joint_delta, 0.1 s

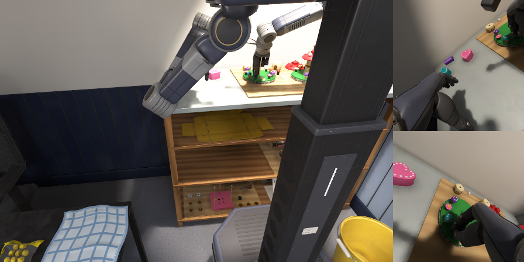R joints 13 97 -113 94 57 -75 110, 513 -39 920, 0 0 -100, 95 -31 0, 0, tips 14 42 123, 23 49 124, 6 49 124, -10 40 61, -21 40 55. L joints 71 46 -73 130 36 -97 32, 405 235 975, 0 0 -100, -100 0 0, 96, tips 15 12 123, 21 -106 124, 4 -106 125, -13 -107 122, -28 -104 102. Torso joints 584. Base. Camera -532 367 1303, 83 -8 -55, -11 -99 -3

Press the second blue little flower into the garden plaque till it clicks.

R500505504507498493499500t502507497i499499500m500500499r500500498l500500499 L500501502502502498501500 B500500500
